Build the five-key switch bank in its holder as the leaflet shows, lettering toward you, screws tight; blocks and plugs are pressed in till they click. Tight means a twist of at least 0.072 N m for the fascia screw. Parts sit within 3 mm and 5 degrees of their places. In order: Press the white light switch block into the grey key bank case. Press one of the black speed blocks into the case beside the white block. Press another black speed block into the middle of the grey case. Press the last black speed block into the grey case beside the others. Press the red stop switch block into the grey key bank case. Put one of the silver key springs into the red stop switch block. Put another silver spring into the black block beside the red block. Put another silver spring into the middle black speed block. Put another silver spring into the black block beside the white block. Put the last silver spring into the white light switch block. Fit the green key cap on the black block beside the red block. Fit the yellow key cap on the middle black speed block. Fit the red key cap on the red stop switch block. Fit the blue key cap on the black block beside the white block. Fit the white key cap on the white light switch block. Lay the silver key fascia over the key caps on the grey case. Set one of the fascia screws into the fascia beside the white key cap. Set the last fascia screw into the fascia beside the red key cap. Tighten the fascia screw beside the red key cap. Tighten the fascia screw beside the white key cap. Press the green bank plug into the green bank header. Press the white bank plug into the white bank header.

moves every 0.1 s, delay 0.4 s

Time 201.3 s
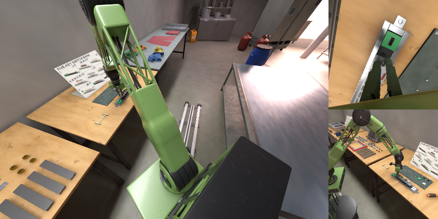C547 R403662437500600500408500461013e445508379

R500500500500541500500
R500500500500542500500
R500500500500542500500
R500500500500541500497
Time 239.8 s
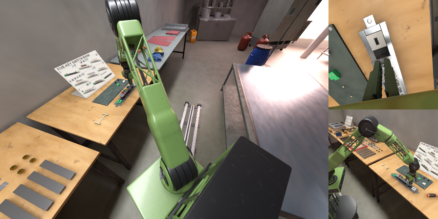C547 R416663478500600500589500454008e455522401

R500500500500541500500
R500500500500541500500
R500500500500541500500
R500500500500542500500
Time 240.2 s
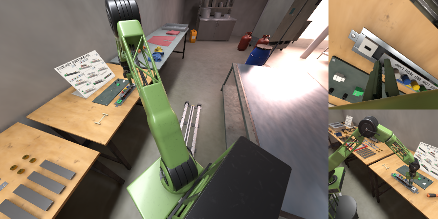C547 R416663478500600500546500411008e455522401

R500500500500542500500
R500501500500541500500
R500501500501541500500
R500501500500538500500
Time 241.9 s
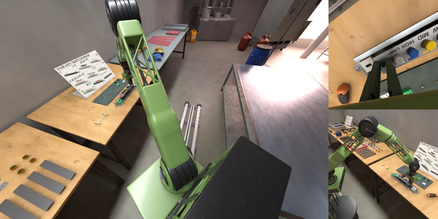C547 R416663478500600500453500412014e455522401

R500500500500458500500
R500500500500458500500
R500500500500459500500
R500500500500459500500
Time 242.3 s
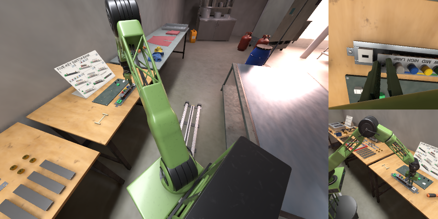C547 R416663478500600500513500401014e455522401

R500500500500459500500
R500500500500459500500
R500500500500459500500
R500500500500458500500
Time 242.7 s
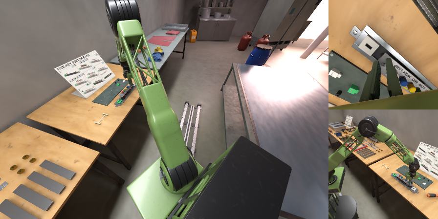C547 R416663478500600500568500426014e455522401

R500500500500458500500
R500500500500459500500
R500500500500459500500
R500500500500459500500
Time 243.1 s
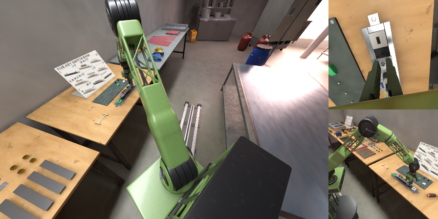C547 R416663478500600500598500479014e455522401

R500500500500459500500
R500500500500459500500
R500500500500459500500
R500500500500458500500
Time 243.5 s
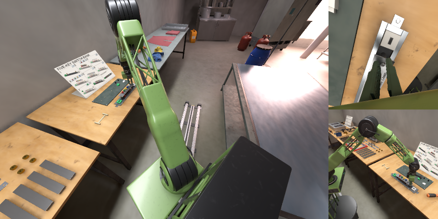C547 R416663478500600500592500539014e455522401

R500500500501458500500
R500500500501459500500
R500500500500459500500
R500500501500459500500
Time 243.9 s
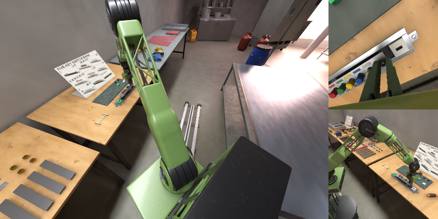C547 R416663478500600500553500585014e455522401

R500500501500459500500
R500500500500459499500
R500500500500458499500
R500500499500458500500
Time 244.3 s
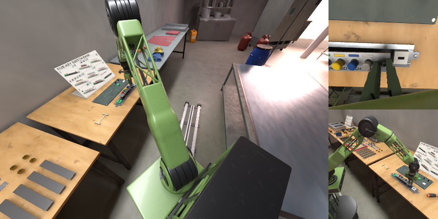C547 R416663478500600500494500600014e455522401

R500500500500459500500
R500500500500459500500
R500500500500459500500
R501500500500459500500
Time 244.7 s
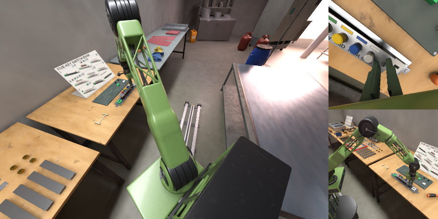C547 R416663478500600500438500578014e455522401

R500500500500459500500
R500500500500461500500
R500500500500475500500
hold
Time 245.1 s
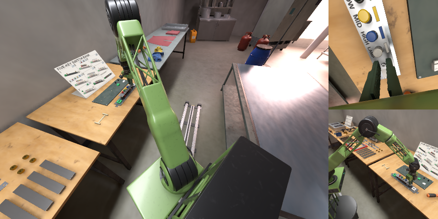C547 R416663478500600500404500528014e455522401

hold
hold
R500500500500517500493
R499500500500534500500
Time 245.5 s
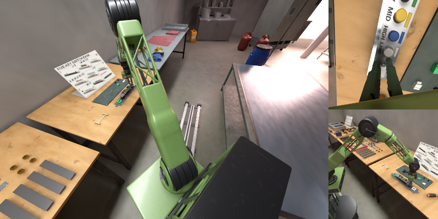C547 R416663478500600500403500477014e455522401

R499500500500541500500
R500500501500542500500
R500499500500542500500
R500499500500541500497
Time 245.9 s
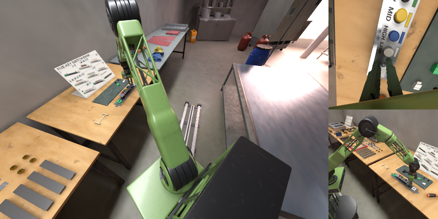C547 R416663478500600500401500485014e455522401

R500499500500541500500
R500500500500541500500
R500500500500541500500
R500500500500541500500
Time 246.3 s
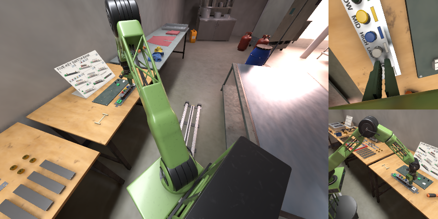C547 R416663478500600500411500545008e455522401

R500499500500542500500
R500499500500542500500
R501499500500541500500
R501500500500541500500
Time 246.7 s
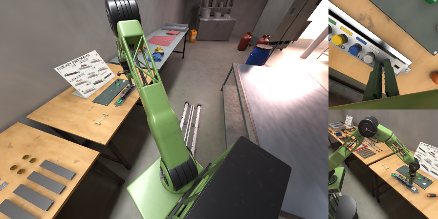C547 R416663478500600500452500588008e455522401

R500500500500541500500
R500500500500541500500
R500499500500541500500
R500499500500542500500
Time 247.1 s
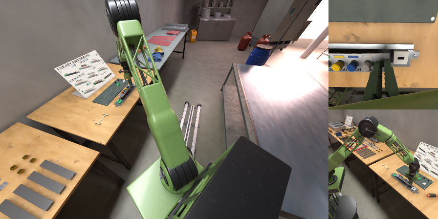C547 R416663478500600500512500599008e455522401

R500499500500542500500
R500500500500541500500
R500500500500541500500
R500500500500541500500
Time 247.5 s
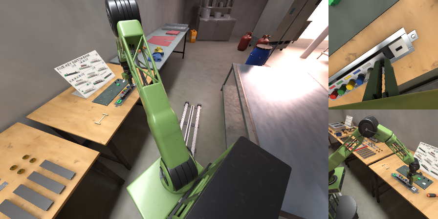C547 R416663478500600500567500574008e455522401

R500499500500541500500
R500499500500541500500
R500499500500542500500
R500500500500542500500
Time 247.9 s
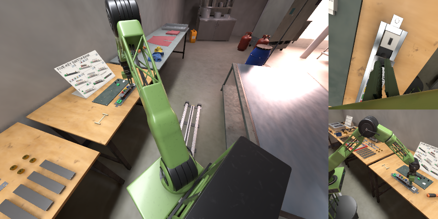C547 R416663478500600500598500522008e455522401

R500500500500541500500
R500500500500541500500
R500499500500541500500
R500499500500541500500
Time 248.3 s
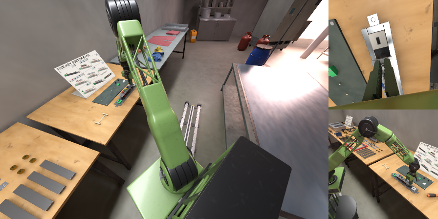C547 R416663479500600500592500462008e455522401

R500499500500541500500
R500499500500542500500
R500499500500542501500
R500499500500541501500
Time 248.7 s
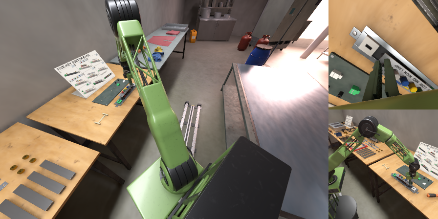C547 R416663479500600500554500416008e455522401

R500499500500541500500
R500500500500541500500
R500500500500541500500
R500499500500539500500
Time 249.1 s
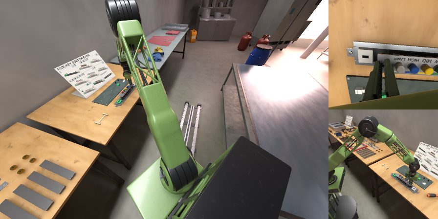C547 R416663478500600500487500401008e455522401

R500499500500524500500
R500499500500509500500
hold
hold
